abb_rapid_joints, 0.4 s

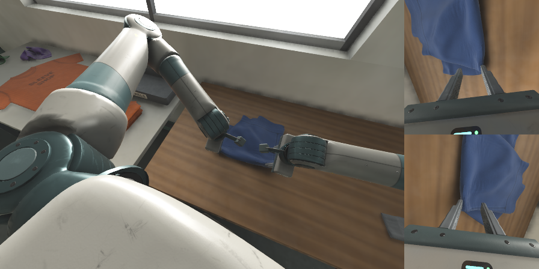R joints 78 28 -99 131 -132 85 5, 508 -51 876, 39 12 -91, 90 16 40, 50. L joints 93 35 -121 141 -135 81 36, 470 162 875, 41 2 -91, -90 -16 -41, 50. Torso joints 720. Base. Head 32 54. Camera 118 39 1435, 50 31 -81, 53 -85 0
T_ROB_R: MoveAbsJ [77.6,28.4,-98.7,130.5,-131.9,85.1,4.8], vmax, fine, tool0;
T_ROB_R: g_MoveTo 49.7;
T_ROB_L: MoveAbsJ [93.2,34.5,-121.1,141.5,-134.8,81.1,35.5], vmax, fine, tool0;
T_ROB_L: g_MoveTo 50.0;
Set_torso [719.8];
Set_base [0.0,0.0,0.0];
Set_head [32.0,53.9];

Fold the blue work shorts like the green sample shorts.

T_ROB_R: MoveAbsJ [85.3,27.9,-95.1,116.1,-110.3,79.1,-10.0], vmax, fine, tool0;
T_ROB_L: MoveAbsJ [101.7,38.1,-117.3,127.8,-110.9,68.0,14.3], vmax, fine, tool0;
Set_torso [717.9];
Set_base [-0.1,0.0,0.0];
